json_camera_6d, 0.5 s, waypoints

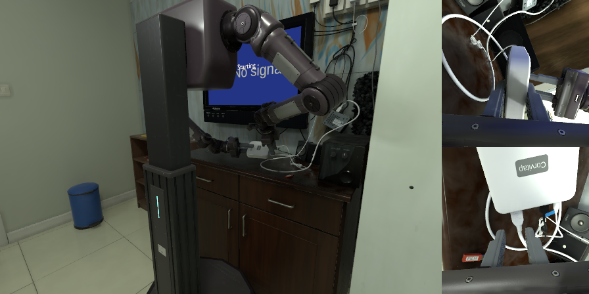R 261 14 1062, 36 72 59, 37 -69 62, 28. L 167 8 1158, 94 5 -34, -18 -77 -61, 27. Base. Camera 1145, -2 -98 -22
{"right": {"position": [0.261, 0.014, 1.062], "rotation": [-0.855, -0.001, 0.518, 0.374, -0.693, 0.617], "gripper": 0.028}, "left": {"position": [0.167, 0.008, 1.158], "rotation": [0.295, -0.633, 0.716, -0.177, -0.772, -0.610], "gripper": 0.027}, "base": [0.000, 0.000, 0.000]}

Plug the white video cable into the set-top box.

{"right": {"position": [0.281, 0.040, 1.014], "rotation": [-0.303, -0.417, 0.857, 0.878, -0.471, 0.082], "gripper": 0.028}, "left": {"position": [0.167, -0.002, 1.154], "rotation": [0.344, -0.049, 0.938, 0.033, -0.997, -0.064], "gripper": 0.000}, "base": [0.000, -0.001, -0.001]}
